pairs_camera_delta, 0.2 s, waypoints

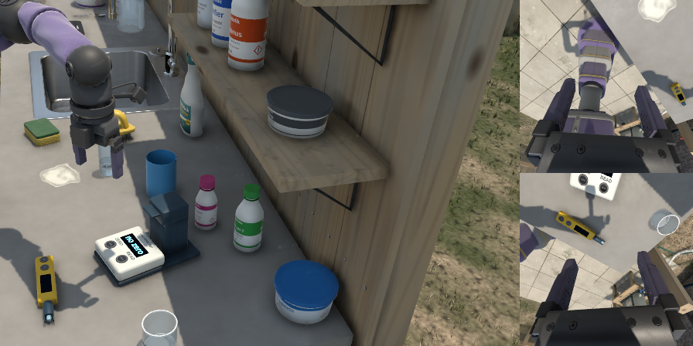R -273 -16 989, -7 83 55, 89 30 -35, 68. L -620 -256 1269, -9 84 54, 90 30 -32, 68. Camera 826, 9 -84 -54

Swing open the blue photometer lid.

R: position x=-3 y=+32 z=+28 rotation rx=+3.1 ry=+9.4 rz=+1.7 | L: position x=+0 y=+0 z=+0 rotation rx=+0.0 ry=+0.0 rz=-0.1
